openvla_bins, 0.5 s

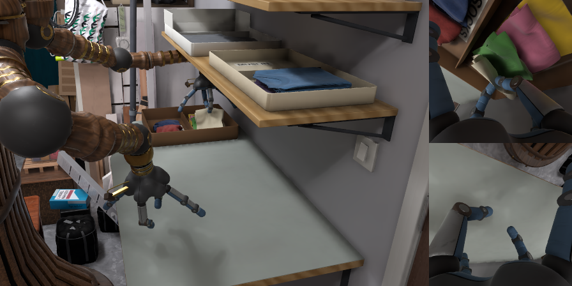R -180 210 1192, 8 78 62, 16 -63 76, 54, tips 0 -37 179, 146 0 157, 0 37 179, -146 0 157. L -30 -158 1968, 9 100 4, -27 -1 96, 0, tips 0 -4 174, 140 0 161, 1 -24 175, -139 0 161. Camera 1552, 3 -91 -41

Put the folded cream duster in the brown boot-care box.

128 128 128 128 128 128 71 128 128 128 128 128 128 128 128 128 128 128 128 123 131 144 139 127 132 0 128 128 128 128 128 128 128 128 128 128 128 128
